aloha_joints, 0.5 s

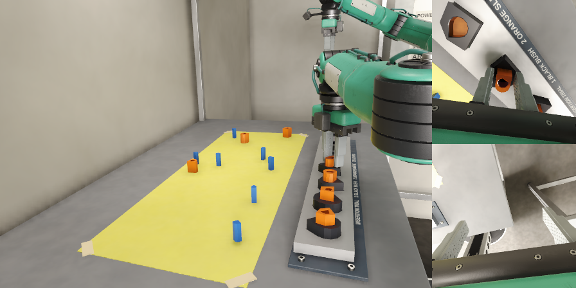R joints 115 65 -88 112 -70 109 -129, 480 -345 267, 0 0 -100, 0 -100 0, 110. L joints 81 65 -82 138 88 -92 -62, 386 253 56, 0 -1 -100, -70 71 -1, 30. Torso joints 563. Base. Camera 309 1012 326, 43 -86 -29, -90 -43 -5
[1.419, 1.131, -1.426, 2.414, 1.535, -1.611, -1.084, 0.27, 2.007, 1.127, -1.533, 1.953, -1.225, 1.894, -2.255, 1.00, 0.563, 0.000, 0.000, 0.000]

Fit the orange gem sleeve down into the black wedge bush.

[1.497, 1.061, -1.395, 2.186, 1.607, -1.668, -1.085, 0.36, 2.006, 1.127, -1.534, 1.953, -1.225, 1.893, -2.256, 1.00, 0.563, 0.000, 0.000, 0.000]
